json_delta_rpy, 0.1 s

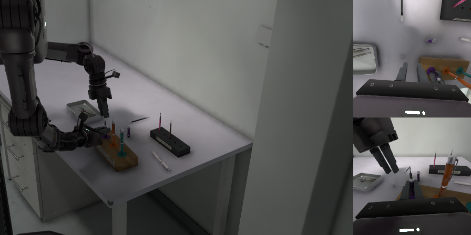R 323 163 75, 72 66 -21, 68 -74 0, 9. L 328 260 94, 16 -14 -98, 35 -92 19, 25. Base. Camera 204 -1387 998, 22 85 -48, 97 -22 6

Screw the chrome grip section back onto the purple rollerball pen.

{"right": {"grip": 0.00}, "left": {"position": {"x": -0.6, "y": 6.0, "z": -9.9}, "rotation": {"roll": 1.3, "pitch": 2.6, "yaw": 8.3}}}
